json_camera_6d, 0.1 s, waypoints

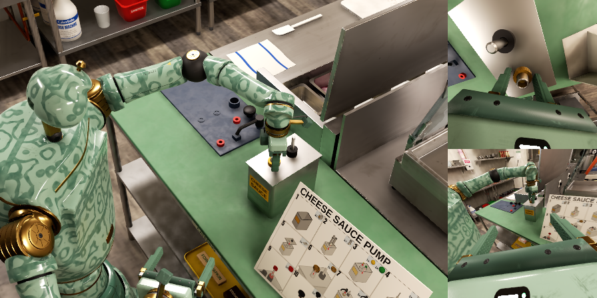R -85 238 1301, 32 -53 78, 95 14 -29, 110. L 145 33 1733, 0 70 72, 2 72 -70, 46. Base. Camera 1450, -1 -70 -72
{"right": {"position": [-0.085, 0.238, 1.301], "rotation": [-0.046, -0.833, -0.551, 0.946, 0.142, -0.293], "gripper": 0.110}, "left": {"position": [0.145, 0.033, 1.733], "rotation": [1.000, -0.012, 0.014, 0.018, 0.717, -0.697], "gripper": 0.046}, "base": [0.000, 0.000, 0.000]}

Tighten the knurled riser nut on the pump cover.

{"right": {"position": [-0.086, 0.237, 1.301], "rotation": [-0.047, -0.833, -0.551, 0.946, 0.141, -0.293], "gripper": 0.110}, "left": {"position": [0.146, 0.033, 1.733], "rotation": [0.775, -0.454, 0.439, 0.631, 0.556, -0.540], "gripper": 0.046}, "base": [0.000, 0.000, 0.000]}
